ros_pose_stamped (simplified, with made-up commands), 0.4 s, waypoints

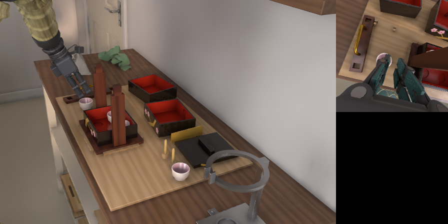R 522 202 966, 41 9 -91, 22 -98 0, 20. Base. Camera 524 -967 1517, 23 84 -49, 97 -25 4
pose: {position: {x: 0.5224, y: 0.2023, z: 0.9658}, orientation: {x: -0.971, y: -0.108, z: -0.214, w: 0.022}}
gripper: {position: 0.0201}
base: {forward: 0.0000, left: 0.0000, turn_left: 0.000}

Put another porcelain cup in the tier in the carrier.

pose: {position: {x: 0.5455, y: 0.2076, z: 0.9201}, orientation: {x: -0.970, y: -0.108, z: -0.216, w: 0.024}}
base: {forward: 0.0001, left: 0.0000, turn_left: 0.000}
